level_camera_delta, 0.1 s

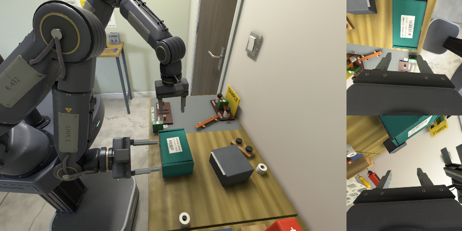R -50 409 297, 95 18 24, -14 -44 89, 70. L 1 379 485, 3 100 1, -99 3 -16, 70. Base. Camera 579, 1 64 77, 100 -1 0

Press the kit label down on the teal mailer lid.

done
